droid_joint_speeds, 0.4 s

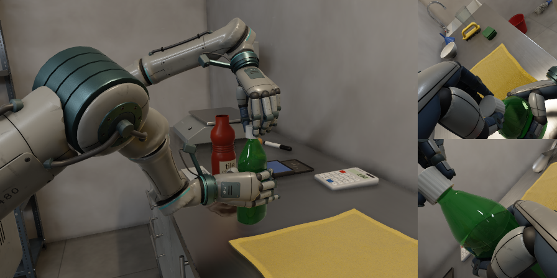R joints 126 -14 44 93 11 81 19, 624 165 103, 73 67 -12, 68 -73 0, 31, tips 16 25 121, 21 73 123, 4 69 121, -12 73 119, -28 100 99. L joints 118 34 78 54 -6 -107 -26, 604 150 214, 1 0 -100, -8 100 0, 22, tips 21 -30 121, 21 -70 123, 3 -65 122, -12 -62 119, -27 -64 108. Torso joints 744. Camera 331 -469 374, 26 93 -26, 96 -28 -5

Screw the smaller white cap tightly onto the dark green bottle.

[0.00, 0.00, 0.00, 0.00, 0.00, 0.00, 0.00, 0.65, -0.003, -0.068, 0.021, 0.002, 0.050, 0.010, -0.001, 0.019, 0.004, -0.001, 0.007, 0.000, 0.000, 0.000, 0.000, 0.00, 0.00, 0.00, 0.00, 0.00, 0.00, 0.00, 0.75, 0.032, 0.068, 0.030, 0.001, -0.060, 0.015, -0.003, -0.022, 0.007, 0.000, -0.005, 0.000, 0.000, -0.005, 0.000, 0.000]
